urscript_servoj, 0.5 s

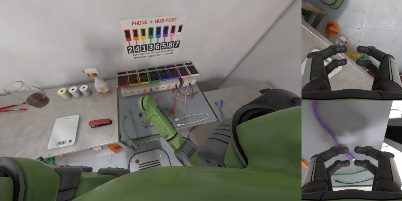R joints -28 -32 58 83 125 141 -25, 363 -46 33, 0 0 -100, -100 4 0, 11, tips 18 -14 129, 18 13 128, -18 13 128, -18 -12 128. L joints 75 -31 86 56 123 144 3, 175 555 103, 0 0 -100, -71 71 0, 21, tips 18 18 131, 18 -18 130, -18 -19 130, -18 19 131. Torso joints 707. Base. Camera 98 -13 739, 52 -11 -85, -20 -98 0
servoj([-0.4904, -0.5518, 1.0194, 1.4462, 2.1859, 2.4609, -0.4277]) # right
rq_move(232) # right
set_thumb([0.018, -0.014, 0.129]) # right
set_index([0.018, 0.013, 0.128]) # right
set_middle([-0.018, 0.013, 0.128]) # right
set_ring([-0.018, -0.012, 0.128]) # right
servoj([1.3125, -0.5461, 1.4959, 0.9842, 2.1554, 2.5046, 0.0587]) # left
rq_move(213) # left
set_thumb([0.018, 0.018, 0.131]) # left
set_index([0.018, -0.018, 0.130]) # left
set_middle([-0.018, -0.019, 0.130]) # left
set_ring([-0.018, 0.019, 0.131]) # left
set_torso([0.707])
set_base([0.000, 0.000, 0.0000])

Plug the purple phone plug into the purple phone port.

servoj([-0.4827, -0.5388, 1.0396, 1.3889, 2.2181, 2.4156, -0.6482]) # right
rq_move(218) # right
set_thumb([0.018, -0.017, 0.131]) # right
set_index([0.018, 0.017, 0.130]) # right
set_middle([-0.018, 0.018, 0.131]) # right
set_ring([-0.018, -0.018, 0.130]) # right
rq_move(214) # left
set_thumb([0.018, 0.018, 0.130]) # left
set_base([0.000, 0.000, 0.0004])
